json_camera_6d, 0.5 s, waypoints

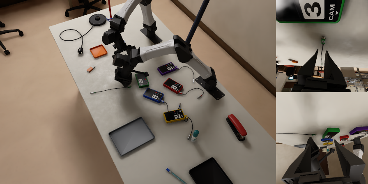R -79 -185 1494, 41 88 22, 80 -47 38, 75. L -74 -47 1461, -41 54 73, 3 81 -58, 24. Camera 1178, -1 -60 -80
{"right": {"position": [-0.079, -0.185, 1.494], "rotation": [-0.438, -0.022, 0.899, 0.800, -0.466, 0.378], "gripper": 0.075}, "left": {"position": [-0.074, -0.047, 1.461], "rotation": [0.910, 0.217, 0.353, 0.033, 0.811, -0.584], "gripper": 0.024}}

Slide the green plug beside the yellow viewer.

{"right": {"position": [-0.079, -0.185, 1.494], "rotation": [-0.437, -0.023, 0.899, 0.800, -0.467, 0.377], "gripper": 0.074}, "left": {"position": [-0.051, -0.052, 1.458], "rotation": [0.920, 0.067, 0.387, 0.191, 0.784, -0.590], "gripper": 0.023}}
